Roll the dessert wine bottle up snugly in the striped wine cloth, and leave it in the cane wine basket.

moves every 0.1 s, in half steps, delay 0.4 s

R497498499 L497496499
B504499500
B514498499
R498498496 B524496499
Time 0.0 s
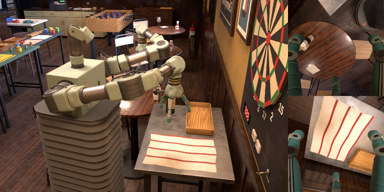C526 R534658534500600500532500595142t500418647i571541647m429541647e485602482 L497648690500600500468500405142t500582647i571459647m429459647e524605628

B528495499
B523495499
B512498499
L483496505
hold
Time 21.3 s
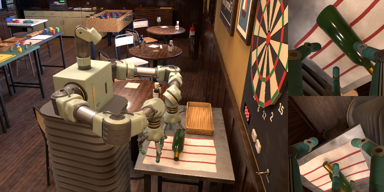C526 R508693500500600500469500595074t500450647i537521647m463521647e477622440 L534700551505599512589502454071t500549646i536479647m465480647e538639615

R473532565t500503499i496498499m504498499 L447508539493546505500t500497499i495503498m506503498
R474534558t500510497i484491494m516491494 L447506539494546507500t500490496i483510493m517510493
R480536550t500503500i499499500m501499500 L446506538496546506500t500497500i497502499m504502499
R483538537t500511497i489494495m511494495 L446508538496546506500t500489497i490506496m510506495
R487540525t500499502i506504503m494504503 L450512536495544504500t500502502i508495503m491495503
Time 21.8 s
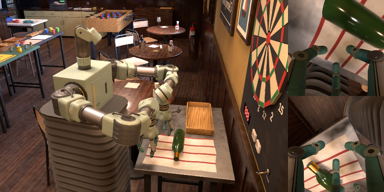C526 R503700514500600500469500595045t500468647i525515647m474515647e485629449 L523702559504600506568502427042t500530647i525485647m475486647e536641625

R491542515t500500501i505503502m495503502 L458528530495538504500i507496503
R494540507t500497502 L466546523495528504500
R497534503 L478556514497518503500t500502501
R498526501 L488552507
R498516501 L494534502
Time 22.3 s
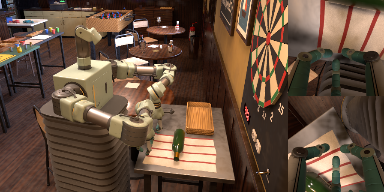C526 R500707522500600500469500595025t500476645i516509644m484509644e489635455 L514704566502600502544501410021t500522644i515491643m486492643e534641631

L497516499
R497500499 L497504499
hold
hold
hold
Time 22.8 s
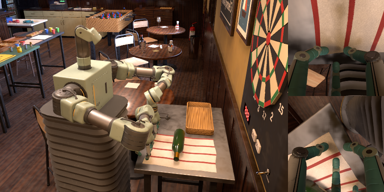C526 R499714523500600500469500595038t500473647i523513646m477513646e489640456 L510714569500600500531500405038t500527646i523487647m477487646e532647635

hold
L497498499
L497498497
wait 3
L497498499
R502504499 L497504499
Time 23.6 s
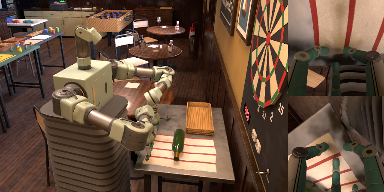C526 R499715523500600500469500595038t500473647i523513646m477513646e489640456 L509715569500600500532500405038t500527646i523487647m477487646e532648635

R506510498 L496508500
R506514498 L496514500
R504514498 L496514500
R500512500 L496512500
R497510499 L497508499
R497510499
hold
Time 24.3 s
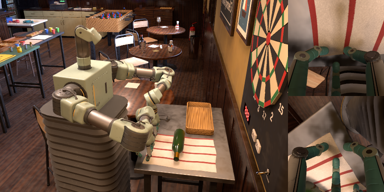C526 R500716523500600500469500595038t500473647i523513646m477513646e489641456 L509716569500600500532500405038t500527646i523487647m477487646e532649635

Rm499500501
Ri501500501m498500501 Lt500500501m500500501
hold
Lm499500501
R498508501t500504501i497498501m503498501 Lt500496501i497502501m503502501
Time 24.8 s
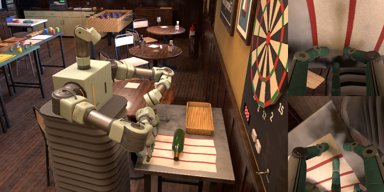C526 R500717523500600500469500595037t500473646i523513646m478513646e489642456 L509717569500600500532499405037t500527646i523487646m477487646e532650635

R501506502t500504500i496498500 L499506498t500495500
R502504504t500504500m504498500 L500504496t500495500i496502500m504503500
R503504503t500505500i495498500m504497500 L501504493t500494500i495503500m505503500
R502504506i496498500m504497500 L501504493m504503500
R502504506t500504500i496498500 L500502494t500495500i496502500m504503500
R502504506t500504500i496498500m504497500 L500504494t500495500i496502500m504503500
R502504506t500504500i496498500 L500504494t500495500i496502500m504503500
R502504506t500503501m503498501 L500504494t500495500i496502500m504503500
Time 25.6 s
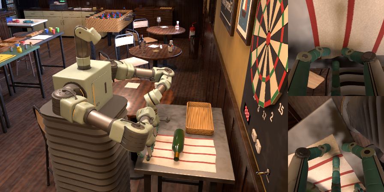C526 R501717524500600500468500595028t500479646i519511646m481512646e489642457 L509717568500600499531499405028t500521647i519489646m481488647e532650634

R502504506t500503501i496498501m503498501 L500504494t500495500i496502500m504503500
R502504506t500503501m503498501 L500504494t500495500i496502500m504503500
R503504507t500504500i496498500m503497500 L500504494t500495500i496502500m504503500
R505504507t500504500i495498500m504497500 L500504494t500495500i496502500m505503500
R505504507t500504500i495498500m504497500 L500504494t500495500i496502500m505503500
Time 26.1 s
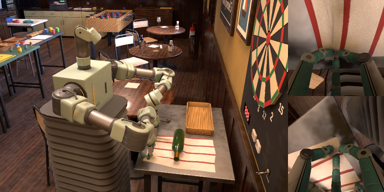C526 R502717525500600500469500595015t500486646i514508646m486509646e490642458 L510717566500600499531499405014t500514647i513492646m487492647e532650632

Rt500504500i496498500 Lt500495500i496503500m505503500
Rt500505500i495498500m504497500 L498504496t500495500i499501500m505503500
R501506502t500500499i498500500m505497500 Lt500497499i499501499m506504499
Rt500500499i498500499 Li497502498
Rt500506497i493497496m505496496 Lt500492496i490506495m509506494
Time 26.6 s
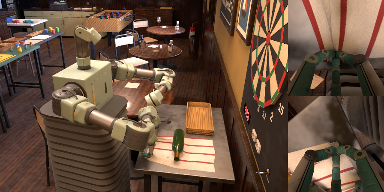C526 R503717526500600500469500595003t500491647i509505647m492505647e491642459 L510717565500600500532500405002t500507647i509494647m493495647e533650630

Rt500512495i486494493m511494493 Lt500487493i483509491m514509490
Rt500516492i481490488m516490488 Lt500484491i479512487m518511486
Rt500516492i480489488m517489488
hold
R497504499 L498502501
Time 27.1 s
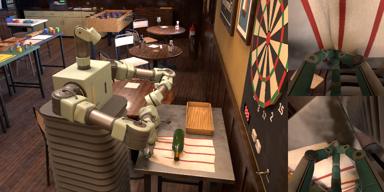C526 R504717527500600500469500595002t500492647i509505647m493505647e491642460 L510717564500600500532500405000t500506647i510494648m495496648e533650630

R500492500 L502492499
R504478500 L506476498
R511456500 L510456494
R513440501 L511440491
R512440502 L510440492
R509452501 L508450492
R504470500 L505470496
L503484497
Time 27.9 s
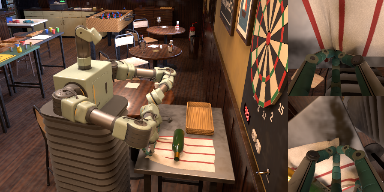C526 R506712527500600500469500595002t500492647i509504648m493505647e491638460 L512712564500600500532500405000t500505647i510494648m495496648e534646630

R500494500 L499494498
hold
hold
hold
hold
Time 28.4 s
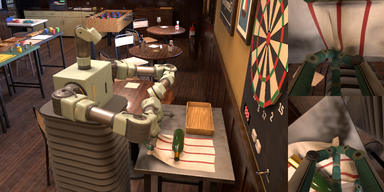C526 R507706527500600500469500595002t500492647i509504648m493505647e492634460 L514705563500600500532500405000t500505647i510494648m495496648e535642629

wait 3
R507480497 L507480497
R519460494 L522458495
R541436489 L542436491
R557424487 L557424487
R573424483 L574424484
R584434482 L586432482
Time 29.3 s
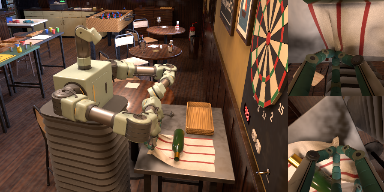C526 R508704527500600500469500595002t500492647i509504648m493505647e492634460 L514704563500600500531500405000t500505647i510494648m495496648e535642629

R593452479 L596450480
R599470478 L599468478
R595490478 L597488477
R587506481 L589506480
R575524482 L577522483
